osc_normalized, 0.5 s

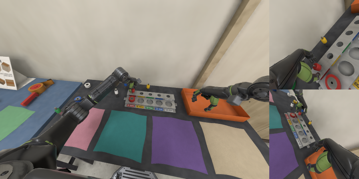R 441 -287 1018, 0 0 -100, 84 55 0, 52, tips 15 13 125, 24 80 126, 6 81 126, -10 40 66, -21 39 59. L 601 102 921, 0 0 -100, -95 30 0, 42, tips 15 -18 124, 24 -75 125, 6 -75 125, -10 -41 62, -22 -40 58. Base. Head 9 43. Camera 105 11 1397, 72 11 -69, 15 -99 0

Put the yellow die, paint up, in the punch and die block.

[0.000, 0.000, 0.000, 0.000, 0.000, 0.000, -0.08, 0.000, 0.000, 0.000, 0.000, 0.000, 0.000, 0.000, 0.000, 0.000, 0.000, 0.000, 0.000, 0.000, 0.000, 0.000, 0.000, 0.013, 0.275, 0.000, 0.000, 0.000, -0.38, 0.001, 0.075, 0.003, -0.001, -0.073, 0.000, 0.000, -0.076, 0.001, 0.000, 0.000, 0.010, 0.006, 0.001, 0.007, 0.000, 0.000, 0.000, 0.000, 0.000]
